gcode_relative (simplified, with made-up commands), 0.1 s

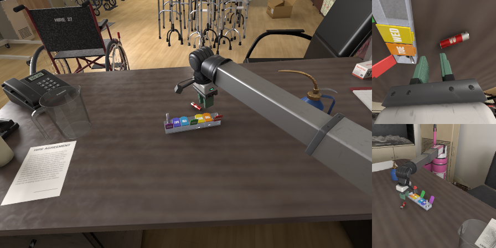R 407 -1019 54, -10 -2 -99, 25 -97 -1, 27. Camera 620 -332 559, -13 -75 -65, -97 22 -5

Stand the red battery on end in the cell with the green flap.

G91 G1 X5.5 Y-8.1 Z-0.4 A-0.1 B0.8 C-7.0 S32.9
